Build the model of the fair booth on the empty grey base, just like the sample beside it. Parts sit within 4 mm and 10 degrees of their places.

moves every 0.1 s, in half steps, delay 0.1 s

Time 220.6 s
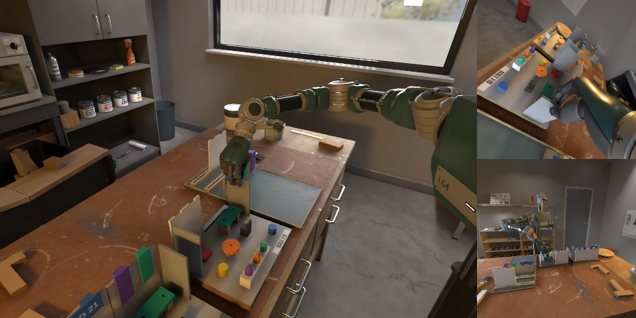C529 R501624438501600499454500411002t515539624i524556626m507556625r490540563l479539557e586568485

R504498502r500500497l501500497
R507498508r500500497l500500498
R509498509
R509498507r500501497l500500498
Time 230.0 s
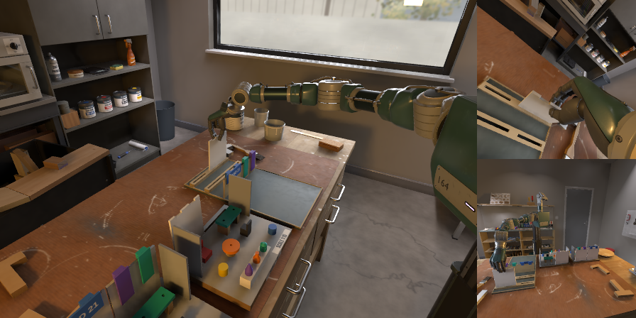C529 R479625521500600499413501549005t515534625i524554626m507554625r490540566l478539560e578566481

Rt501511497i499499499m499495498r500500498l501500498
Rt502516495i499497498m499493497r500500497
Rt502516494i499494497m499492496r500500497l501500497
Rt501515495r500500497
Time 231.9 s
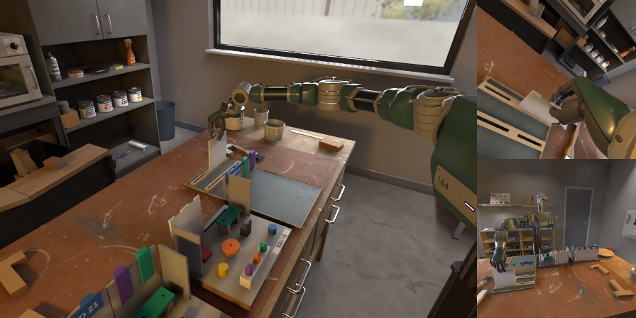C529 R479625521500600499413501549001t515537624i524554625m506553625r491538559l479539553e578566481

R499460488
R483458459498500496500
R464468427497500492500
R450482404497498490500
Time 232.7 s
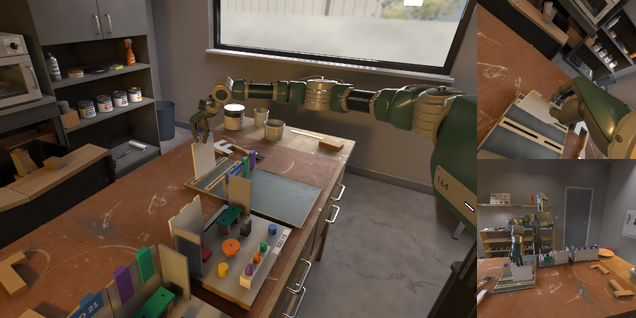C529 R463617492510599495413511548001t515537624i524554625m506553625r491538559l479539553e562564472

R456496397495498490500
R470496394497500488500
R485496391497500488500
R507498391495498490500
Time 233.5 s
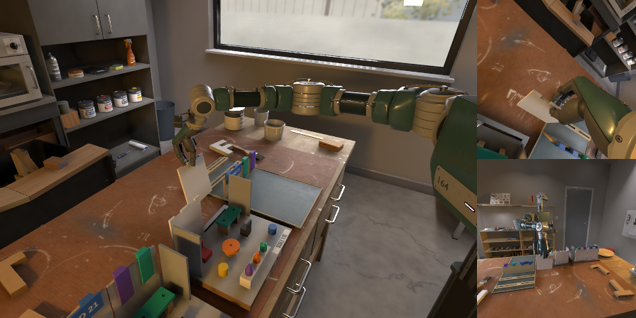C529 R464617448526596490415528545001t515537624i524554625m506553625r491538559l479539553e554563464

R554510418495498490500
R539516441495498492500
R523520466498500494500
R511514485
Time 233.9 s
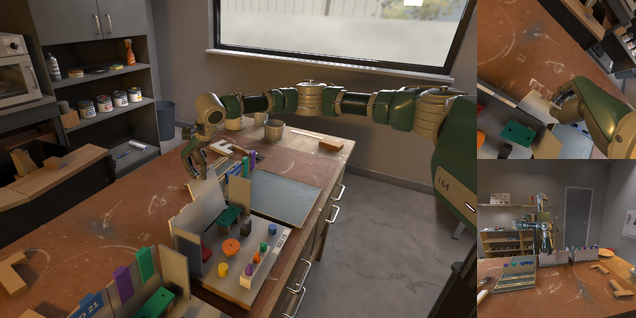C529 R472620436531594488416533544001t515537624i524554625m506553625r491538559l479539553e555565464

hold
hold
hold
hold
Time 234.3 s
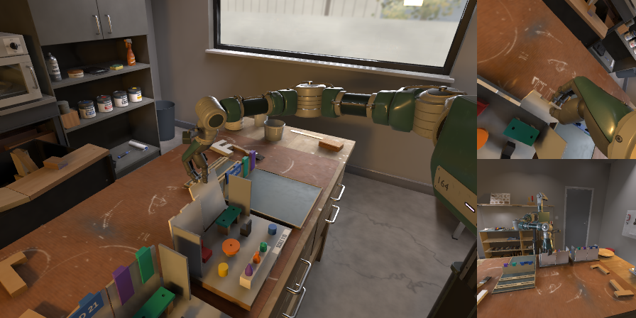C529 R473621435532594487417534544001t515537624i524554625m506553625r491538559l479539553e555566464

hold
hold
R502498500
hold
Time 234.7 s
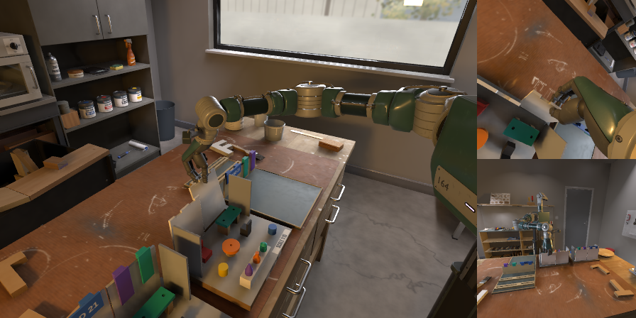C529 R473621435532594487417534544001t515537624i524554625m506553625r491538559l479539553e555566464

hold
hold
R502502498498496498500
R502504496498494494500
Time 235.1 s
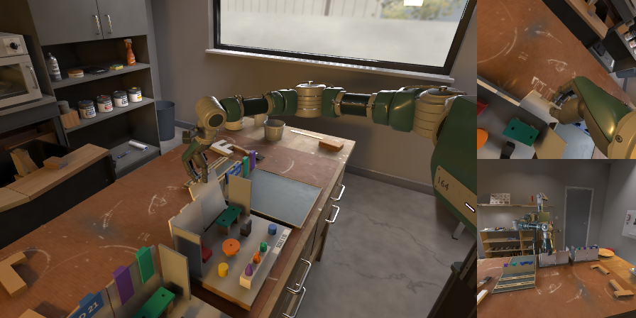C529 R473622435532594487417535543001t515537624i524554625m506553625r491538559l479539553e555566464

R500504496
R500502498500498498500
R498502502
R496502500
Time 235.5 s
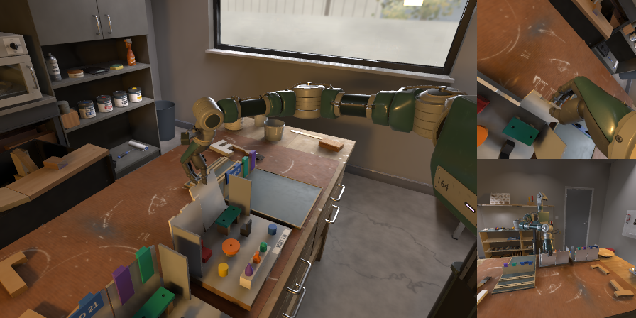C529 R472623435535593487417537541001t515537624i524554625m506553625r491538559l479539553e554566463

R496500496
R497500492500500502500
R503498490500500504500
R511496489503500508500
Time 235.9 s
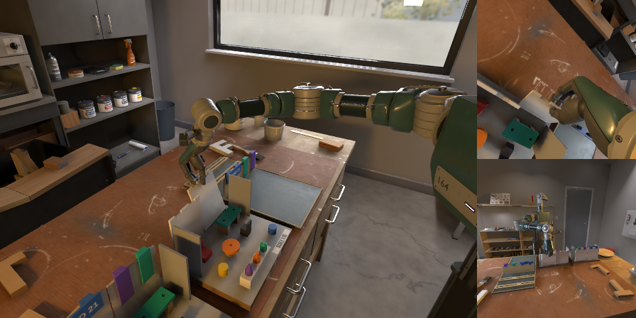C529 R471623434534593487416536541001t515537624i524554625m506553625r491538559l479539553e553567462

R519496492503500514500
R526496494503502516500
R531496492505502518500
R531496488508500519500
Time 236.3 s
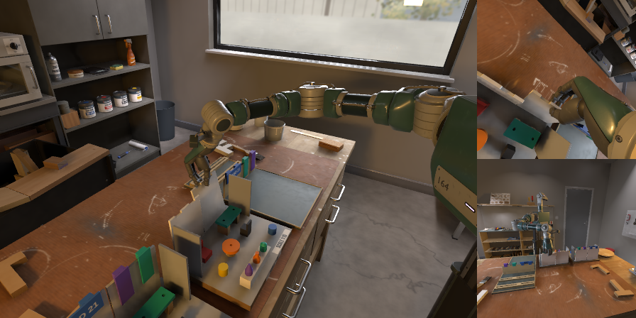C529 R475623433525596489414527543001t515537624i524554625m506553625r491538559l479539553e557567467

R533500485508500521500e528494526
R533500483510500519500e526496522
R529502486509500517500
R523504486507500513500
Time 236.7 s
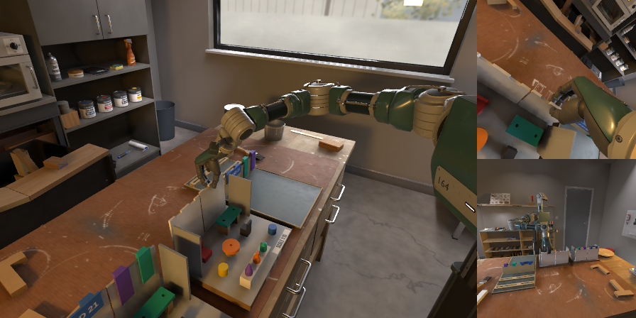C529 R481623431508600497411509544001t515537624i524554625m506553625r491538559l479539553e565567473

R515502491505500508500
hold
hold
R502500498
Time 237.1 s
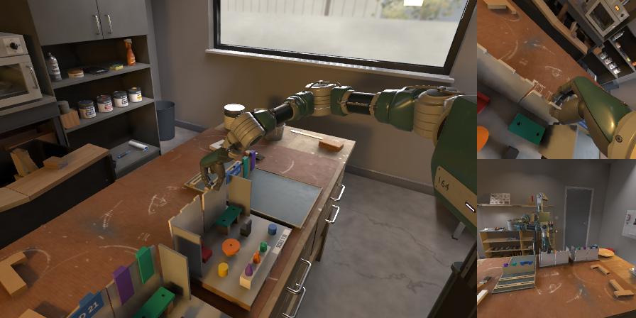C529 R482624430505600499410505544001t515537624i524554625m506553625r491538559l479539553e566567474

hold
hold
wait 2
Rt498496500i500503500m500503500
Rt499495499m501503500
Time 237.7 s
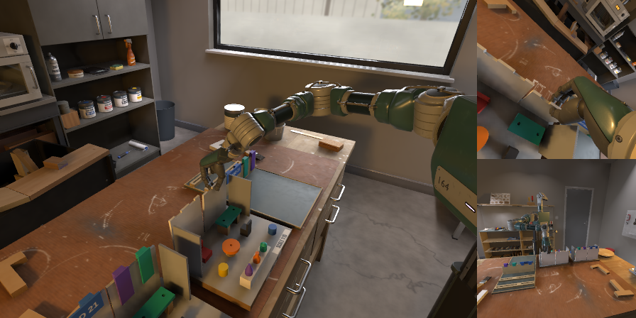C529 R482624430505600499410505544002t515537624i524554625m506553625r491538559l479539553e566567474

Ri500503500m501503500
Ri500502500m501503500
Rt500500501i499501500m499502500
Rt500501501i499500500
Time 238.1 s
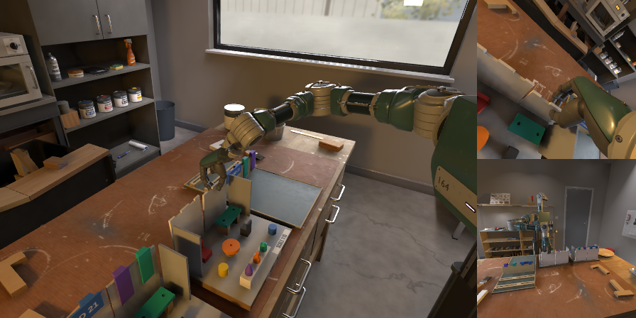C529 R482624430505600499410505544010t514532623i524557625m507558625r491538559l479539553e566567474

Rt500502501i499499500
Ri499499500m499500500
Ri499499500
hold
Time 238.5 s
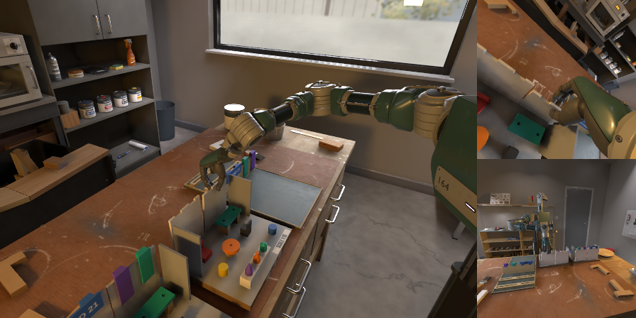C529 R482624430505600499410505544008t514534624i522556625m505558625r491538559l479539553e566567474

Ri499500501m499500500
hold
Rt501498500i502505500m501503500r500501505l500500505
Rt501493500i502510500m502509500
Rt501490500i502512500m502511500
Rr500500502l500500502
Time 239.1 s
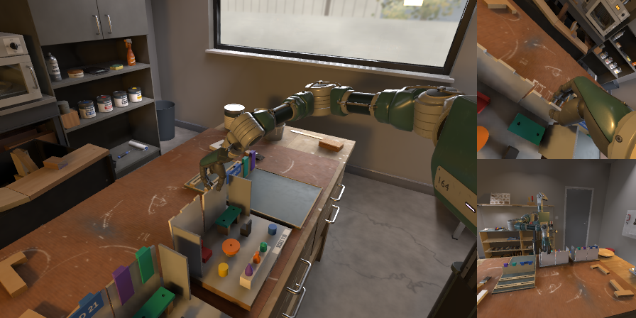C529 R482624430505600499410505544018t515530625i523563626m506563625r491539563l479539557e566567474

Rm500504500r500500502l500500502
hold
Rr500501501
hold
Rr499501501
hold
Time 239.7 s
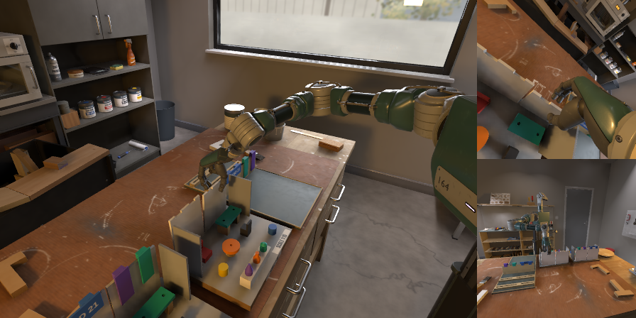C529 R482624430505600499410505544031t515524624i524569626m506569625r490540566l479539559e566567474

hold
R502496498
R502494498
R502480498
R504462500
R505440508500500502500
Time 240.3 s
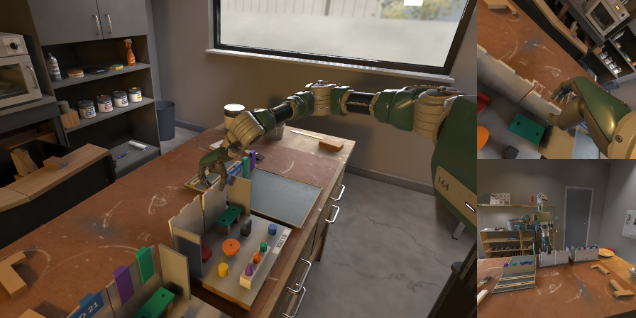C529 R482622430505600499410505544031t515524624i524569626m506569625r490540566l479539559e566567474

R510430519
R518456549500502502500
R528494578
R531524594500502500500
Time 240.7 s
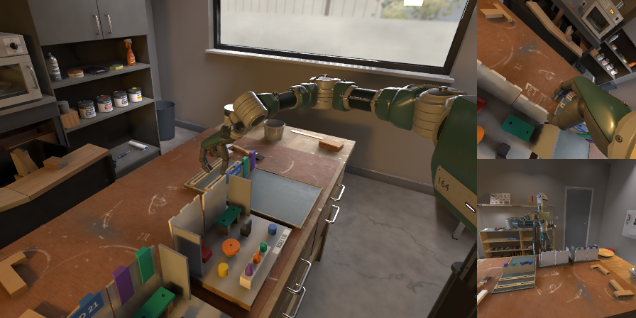C529 R484611435504600499411504545031t515524624i524569626m506569625r490540566l479539559e570563477

R531536592500504502500e567492535
R531540588
R531538586500502502500
R531538588500502502500
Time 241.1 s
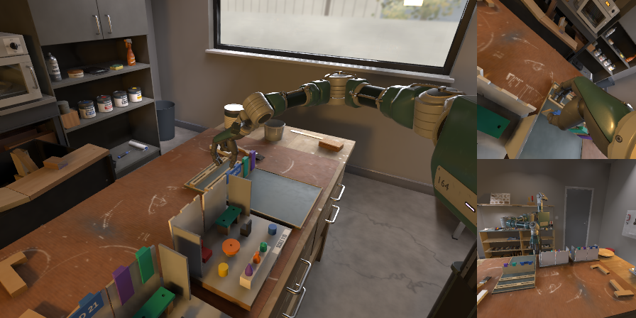C529 R490617456503600499412503547031t515524624i524569626m506569625r490540566l479539559e584562485

R531538588500504504500
R531536584
R526532576502502502500
R520524555502502502500
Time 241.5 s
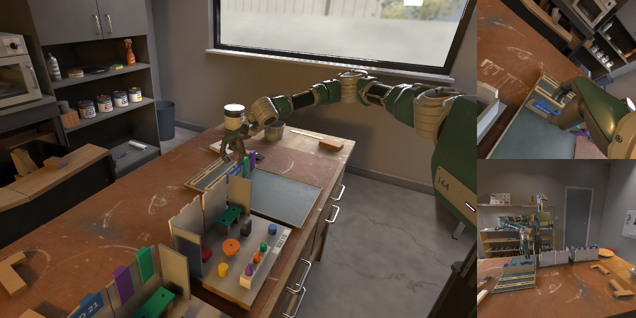C529 R497627477501600499412501548031t515524624i524569626m506569625r490540566l479539559e598560489

R513516533
R507506515
hold
hold
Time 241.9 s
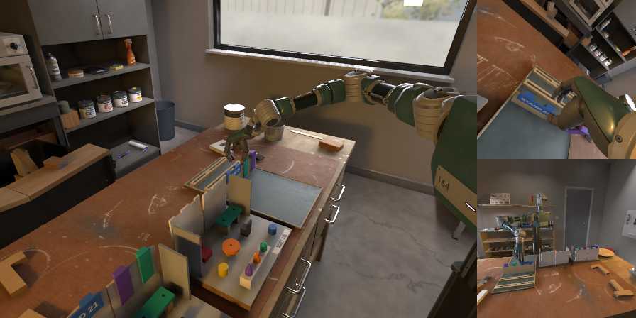C529 R499630484500600500413500549031t515524624i524569626m506569625r490540566l479539559e600560490

hold
hold
R502512496
R504524496
R504528498
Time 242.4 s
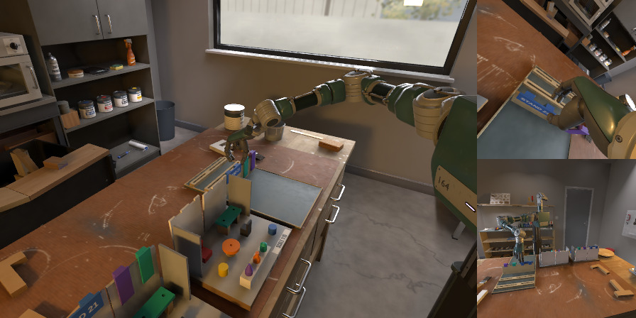C529 R499631484500600500413500549031t515524624i524569626m506569625r490540566l479539559e599560489

R502524498
R502516498
hold
hold
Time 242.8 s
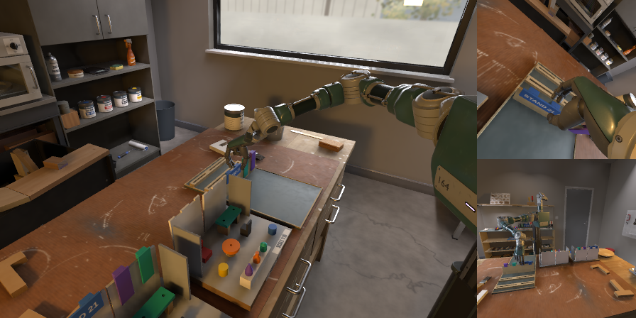C529 R499636484500600500413500549031t515524624i524569626m506569625r490540566l479539559e598562489

R504496498500500502500
hold
R502498498
Rt500503500i500496500m500497500
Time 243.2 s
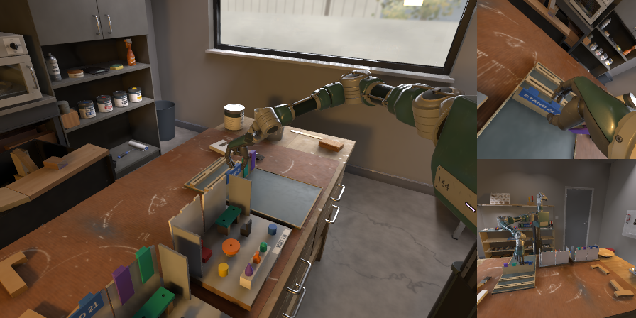C529 R500636484499600500413499549031t515524624i524569626m506569625r490540566l479539559e599562489

Rt500509500i500494500m500492500
Rt500511500i500494500m500490500
Rt500505500i500494500m500495500
Rt500502500
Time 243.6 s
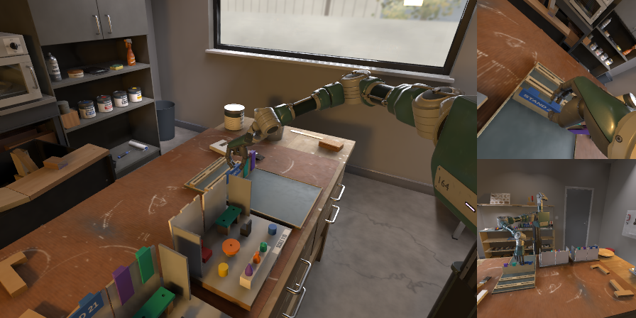C529 R499636484499600500413500549017t515531625i524564626m506563625r490540566l479539559e599562489

Rt500504498i499497499m500498499r500500499
Rt501510497i499495498m500495498r500500497l500500497
Rt501513495i499494497m500494497l501500497
Rt501512496i499494498r500500497
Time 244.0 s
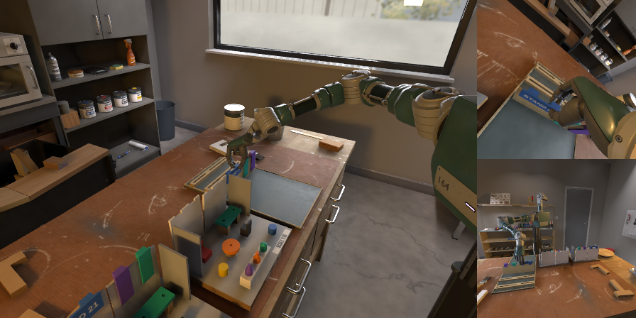C529 R499636484499600500413500549012t515534624i524561625m506561625r490540565l478539559e599562489

Rt501512496i499494498m499493497r500500497l501501498
Rl501501498
Ri499493498r500500497l500500498
Rm500494498r500501497l500500498
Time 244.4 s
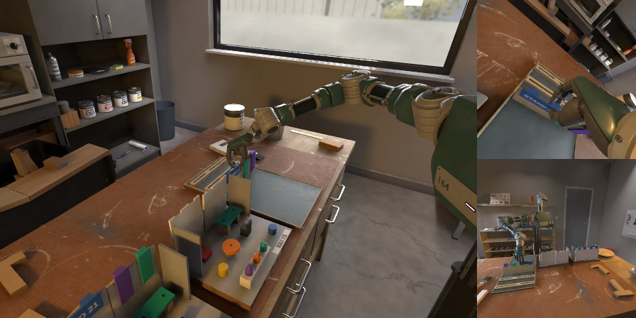C529 R499636484499600500413500549011t515535624i524560625m506560625r490540561l479540555e599562489

R504494498
R504480496r500501497l500501498
R501460490
R502438472498500500500
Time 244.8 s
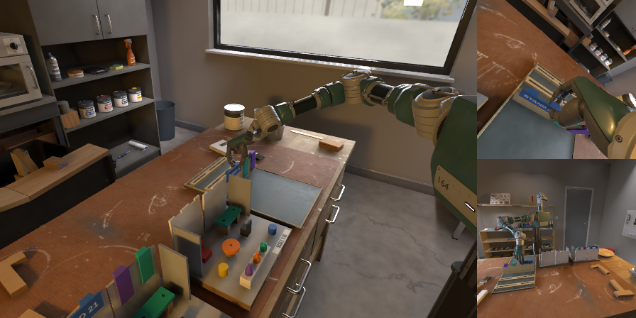C529 R499632483499600500413499549011t515535624i524560625m506560625r490541557l478541552e599561489

R502422452494500498500i499494498r500501499l500501499
R503416436494500498500
R502416428494500498500
R500420424492500499500r500502499
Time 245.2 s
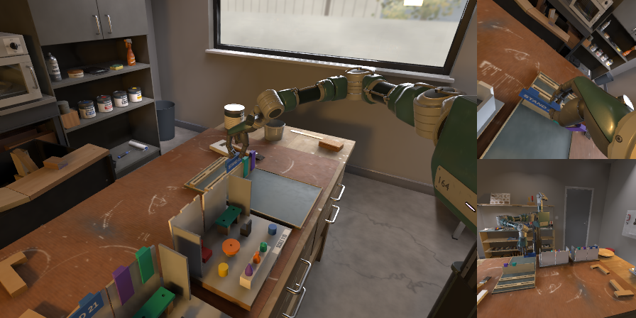C529 R500615471500600496413502549011t515535624i524560625m506560625r490542556l478542551e599559490

R496424422492498499500e469490494
R487434415492498499500
R479446407492500499500
R468466402492500497500
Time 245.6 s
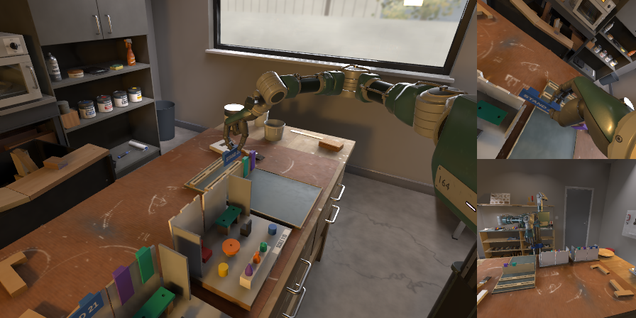C529 R497601453501599489413506549011t515535624i524560625m506560625r490543556l478542551e590558487

R458478401492498499500
R454490401492498499500
R452496403492500499500e420504458
R452500403492500501500e424504454
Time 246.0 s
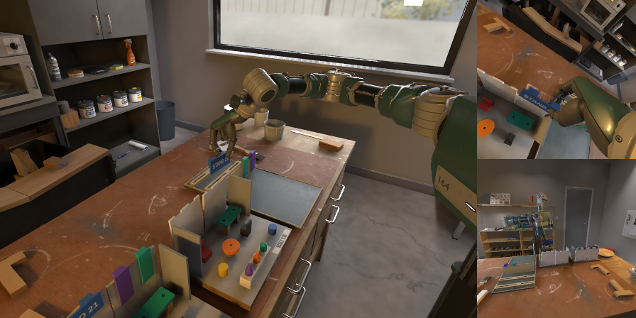C529 R487599432503599483413510547011t515535624i524560625m506560625r490543556l478542551e572559479

R452502403492500501500e428508450
R451514408492500501500e431514445
R447528416492500501500e437514445
R453552439
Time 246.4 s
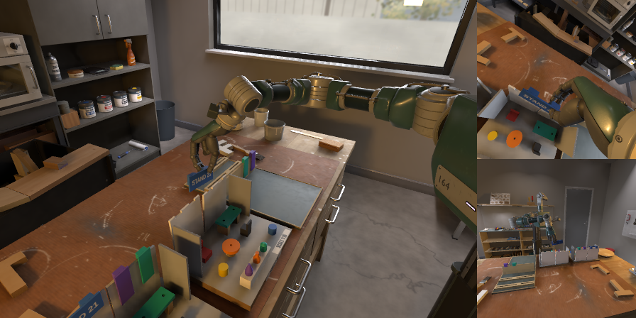C529 R475602412503597477413514546011t515535624i524560625m506560625r490543556l478542551e557562467

R461566465496500500500
R477562488
R488542499
R496520502
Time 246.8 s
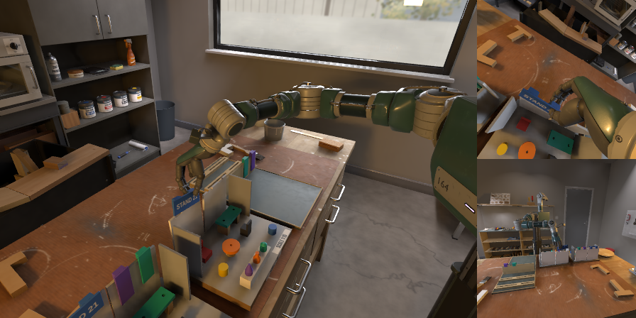C529 R469614408503597476413515546011t515535624i524560625m506560625r490543556l478542551e553567462

hold
hold
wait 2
R502500498502500502500
R502502498
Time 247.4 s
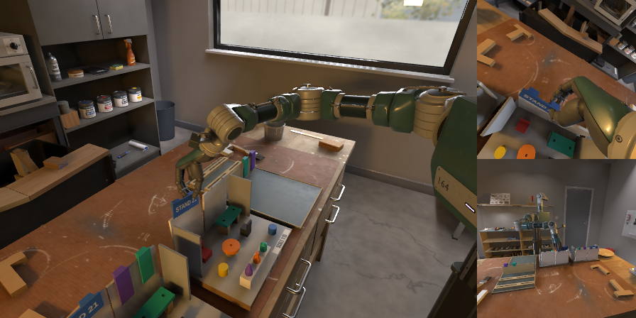C529 R468615408503597476413514546011t515535624i524560625m506560625r490543556l478542551e553567462

R500506498
R498508500
R500508500
R502508498m499493497
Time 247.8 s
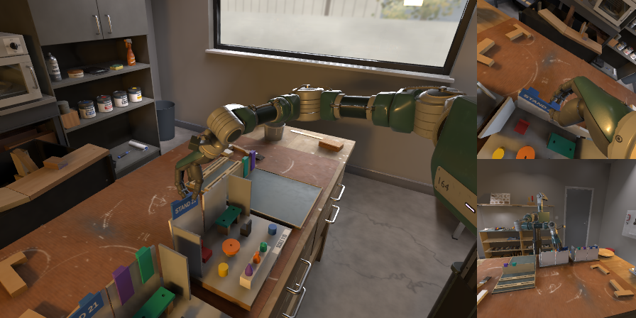C529 R468617408502597477412513546011t515535624i524560625m506560625r490543556l478542551e553568462

R504510498502500500500
R502498498500500500500
hold
hold
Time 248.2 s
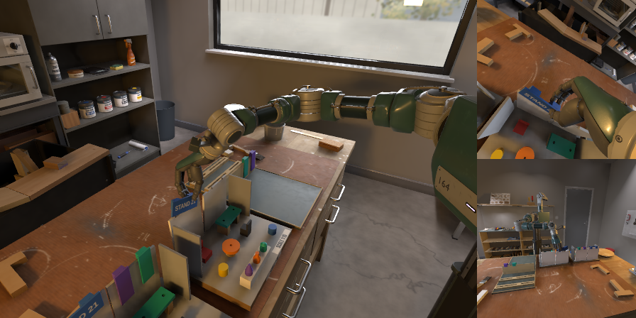C529 R468617409502597476412513546011t515534624i524560625m506560625r490543556l478542551e553568462

hold
hold
hold
hold
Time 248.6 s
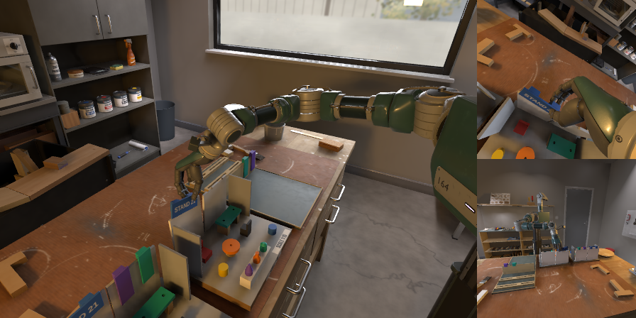C529 R468617409502597476412513546011t515534624i524560625m506560625r490543556l478542551e553568462

R502496496506498496500
R502494494509496491500
R502496494508498493500
R500504498
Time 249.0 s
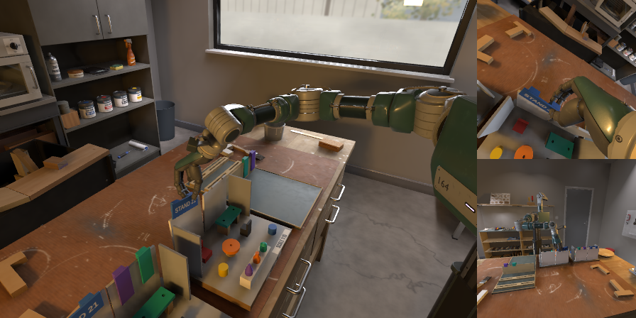C529 R468616408506598480412515545011t515534624i524560625m506560625r490543556l478542551e551567460

R500508500
R502510500
R504510500
R502498498
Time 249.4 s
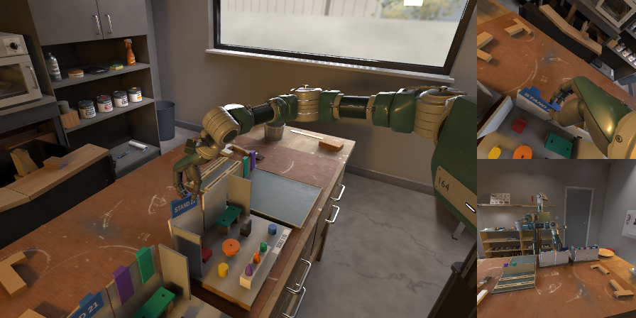C529 R468617409506598481412515546011t515534624i524560625m506560625r490543556l478542551e551568460

R500496496
hold
hold
hold
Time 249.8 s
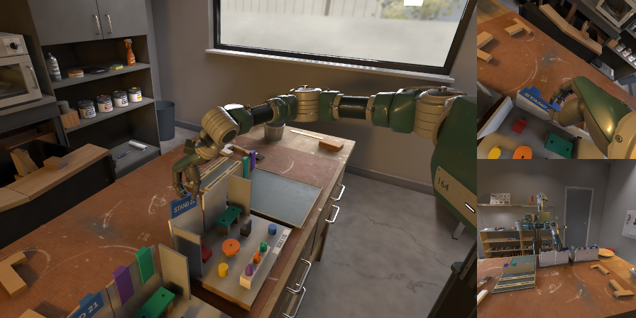C529 R467617408507598481412515546011t515534624i524560625m506560625r490543556l478542551e551568459

hold
R504498498502500500500
R506496496508498497500
R506494494510498495500
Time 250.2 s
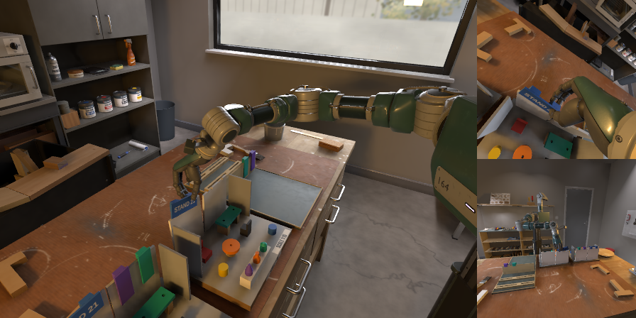C529 R467617409507598481412515546011t515534624i524560625m506560625r490543556l478542551e551568459

R502498496508500497500
R500506498
R500508500
R504510500
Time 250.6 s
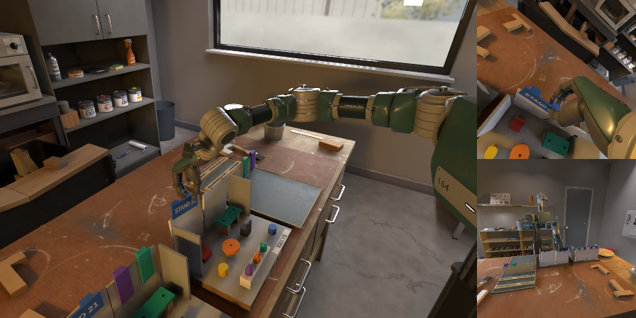C529 R468617408509599487412514546011t515534624i524560625m506560625r490543556l478542551e549567458

R504510500
R500498498
hold
hold
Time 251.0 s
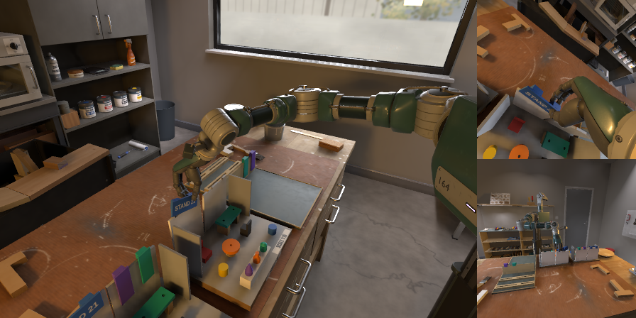C529 R467617409509599486412514546011t515534624i524560625m506560625r490543556l478542551e549567457

hold
hold
R504498498
hold
R502498498500500498500
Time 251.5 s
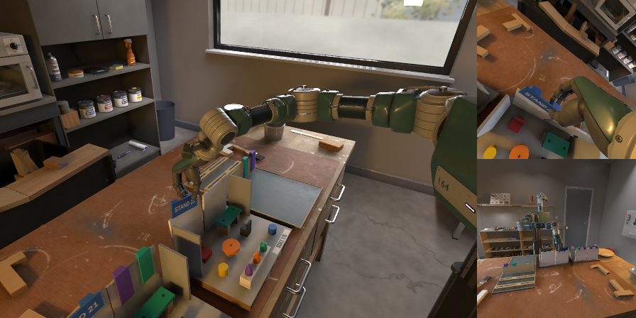C529 R467617409509599486412514546011t515534624i524560625m506560625r490543556l478542551e549567458

R500498498498498496500
R500500496502498496500
R502502496508498495500t500512496
R502504496510500497500
